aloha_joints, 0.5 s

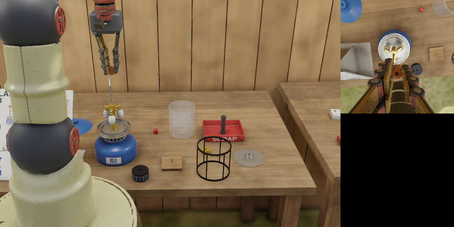R joints 3 9 23 90 -1 57 0, 597 -26 339, 1 -1 -100, -4 -100 1, 15. Torso joints 247. Base. Camera -600 -268 825, 88 4 -48, 4 -100 -1
[0.045, 0.156, 0.408, 1.573, -0.011, 0.993, 0.000, 0.12, 0.247, 0.000, 0.000, 0.000]

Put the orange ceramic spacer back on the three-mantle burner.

[0.030, 0.153, 0.408, 1.575, -0.002, 0.995, 0.010, 0.07, 0.247, 0.000, 0.000, 0.000]
